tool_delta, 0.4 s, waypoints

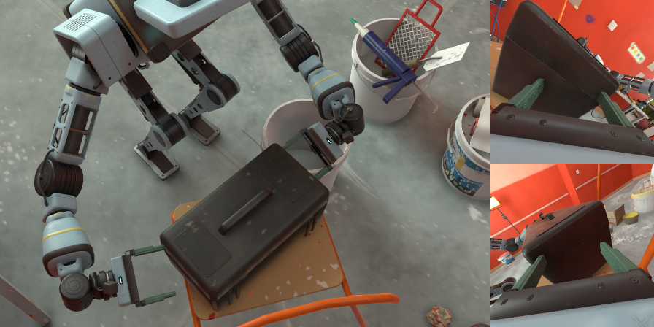R -205 1308 445, 94 15 29, 26 22 -94, 102. L 125 1325 743, -75 8 -65, -61 -45 65, 104. Camera 1975, -1 87 49, 100 1 0

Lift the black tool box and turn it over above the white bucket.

R483445526521493515502 L498501501489511500501
